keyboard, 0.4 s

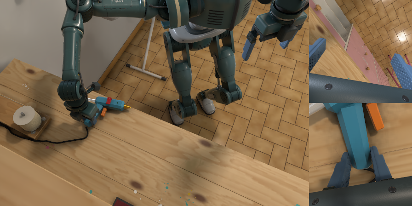R -289 855 410, 1 100 -1, 90 -1 -43, 33. L 286 546 468, 0 100 0, 95 0 33, 110. Camera 879, -4 87 49, 100 4 0

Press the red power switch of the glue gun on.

R> x11
